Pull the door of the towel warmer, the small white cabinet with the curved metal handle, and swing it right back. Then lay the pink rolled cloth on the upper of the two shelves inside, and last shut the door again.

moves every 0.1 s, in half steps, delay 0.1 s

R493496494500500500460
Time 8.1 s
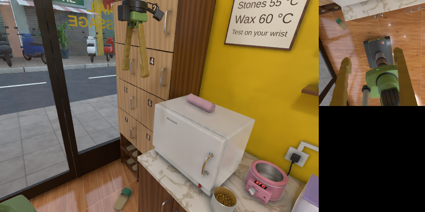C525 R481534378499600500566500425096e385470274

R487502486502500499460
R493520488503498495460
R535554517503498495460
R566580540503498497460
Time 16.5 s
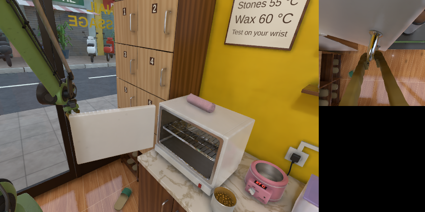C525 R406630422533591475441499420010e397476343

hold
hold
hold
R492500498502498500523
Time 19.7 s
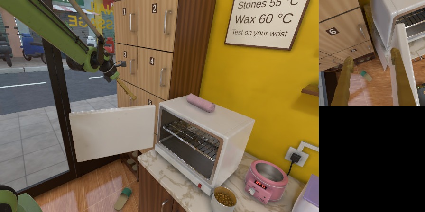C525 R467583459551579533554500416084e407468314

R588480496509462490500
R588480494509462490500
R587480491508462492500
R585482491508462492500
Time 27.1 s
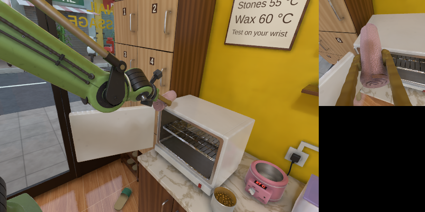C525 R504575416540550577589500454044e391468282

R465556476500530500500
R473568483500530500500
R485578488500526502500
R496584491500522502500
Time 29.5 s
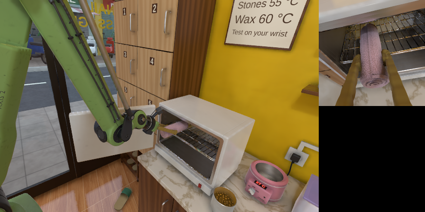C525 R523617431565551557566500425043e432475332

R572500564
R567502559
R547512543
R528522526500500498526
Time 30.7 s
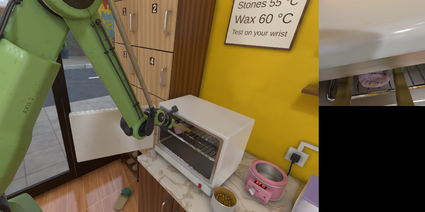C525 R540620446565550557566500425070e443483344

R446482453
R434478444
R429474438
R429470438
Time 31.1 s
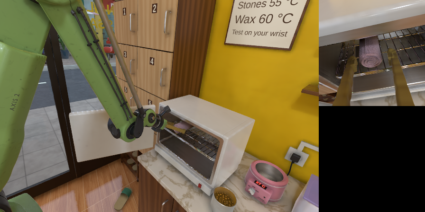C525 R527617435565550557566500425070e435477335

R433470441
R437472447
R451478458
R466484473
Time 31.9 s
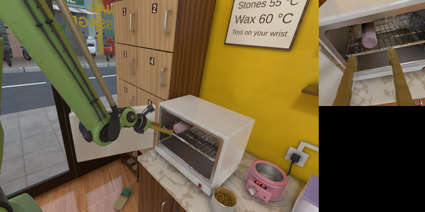C525 R513611422565550557566500425070e424471322

R478482496497506505460
R456464493493512511460
R431448486488516513460
R423442486487520517460
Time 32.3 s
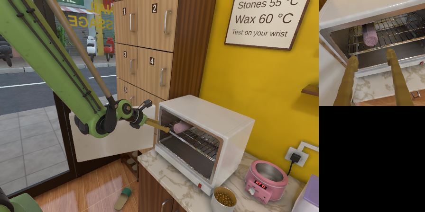C525 R505605420566557549560500420057e414468310

R417438487486522521460
R413434486488524522460
R409434491488524524461
R405438498487524526500
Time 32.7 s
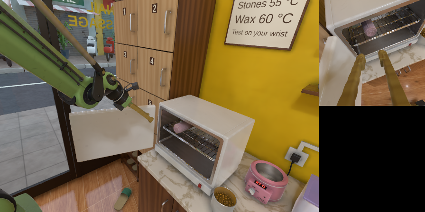C525 R490593418563570534547500412026e404467294

R402446510489526526500
R401454522491526527500
R401464539493524527500
R402474551493524527500
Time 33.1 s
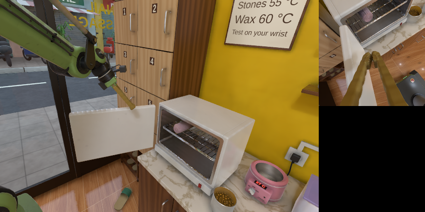C525 R469582421554583516530500404000e402467285

R405486564495522528500
R411496574495520526500
R419514574498518524500
R427534576498518522500
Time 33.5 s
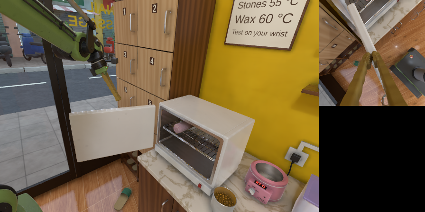C525 R449580435539592505512500401000e405467301

R446566558500512516500
R469592533499506510500
R492598500500502506500
R506586475501498504500
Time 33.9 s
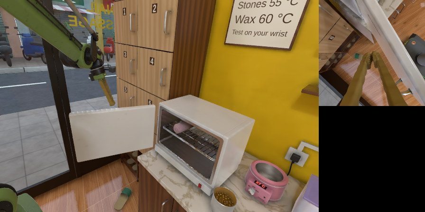C525 R442597443532595501506500400000e406469318

R516558453501496502500
R522530440502496500500
R527510435500494500500
R531502429498490500500
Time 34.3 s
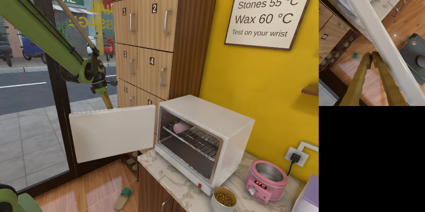C525 R446605432531595504509501400000e407468313

R542498424500486500500
R553496416500482500500
R568496414500482500500
R576496421499480498500
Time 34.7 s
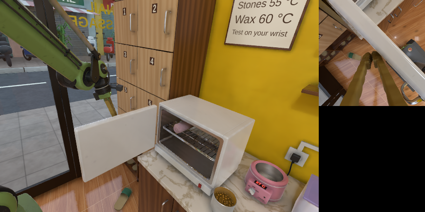C525 R458605415530595508521501402000e405467298

R586498431499480498500
R592496439499480498500
R597496451499480498500
R604496459499480498500
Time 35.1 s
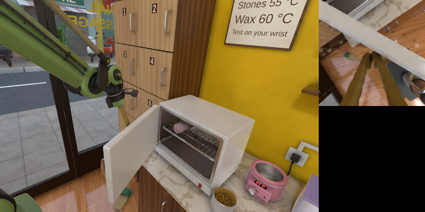C525 R477606403528595512536501407000e402467291

R608498472499480498500
R611498485499480496500
R610498497499480496500
R608496507499482498500
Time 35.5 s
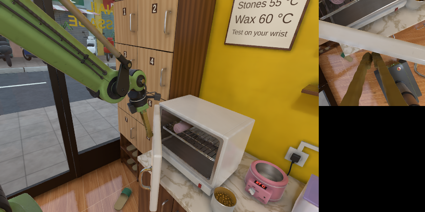C525 R497606399526595516548501412000e404467295

R599498517499484498500
R589498523499484498500
R572498525499486498500
R559496526500488498500
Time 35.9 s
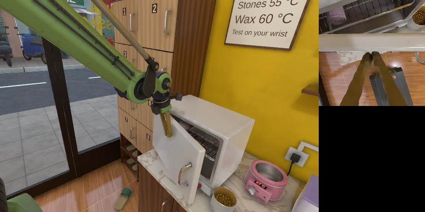C525 R519606403524595518560501420000e417468308

R545498524500490498500
R536496520500492498500
R528498518500494498500
R521498514500496498540
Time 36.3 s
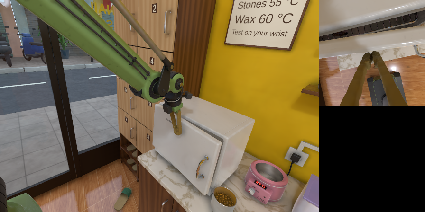C525 R527606408523595520564501423000e422469312

R500494500500498498540
R472490482500498498540
R445484465500500498540
R430482457500500500540
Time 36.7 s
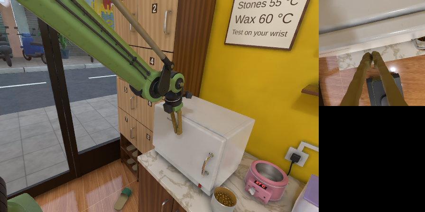C525 R525605406523595520566500425000e422469312

R423482453500500500540
R421480453500500500540
R434484460500500500540
R450488471500500502540
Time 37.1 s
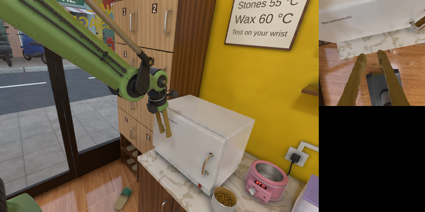C525 R508601396524595521566500424034e406467297

R472492482500500502540
R487494493500500500540
R499498498500500500540
R498498500500500500535
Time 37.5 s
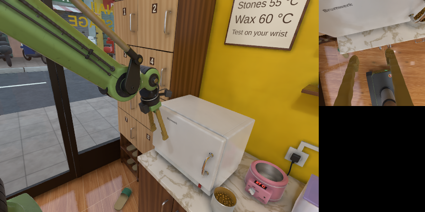C525 R504600394524595520566500424066e403467293

hold
hold
hold
hold
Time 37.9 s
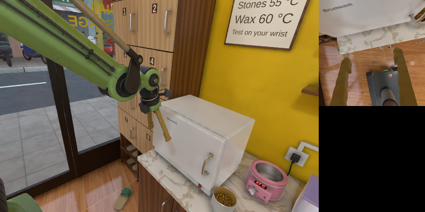C525 R504601394524595520566500424096e403467293

R499498498
hold
hold
hold
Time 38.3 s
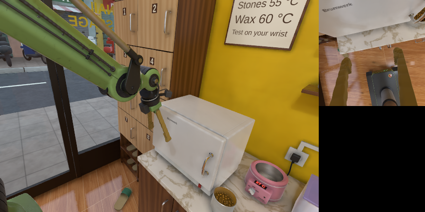C525 R504601394524595520566500424096e403467294

hold
hold
hold
hold
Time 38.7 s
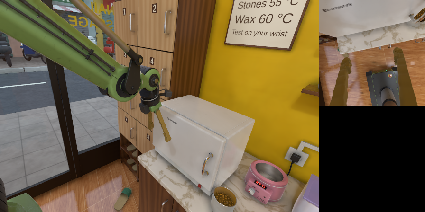C525 R504601394524595520566500424096e403467294

done
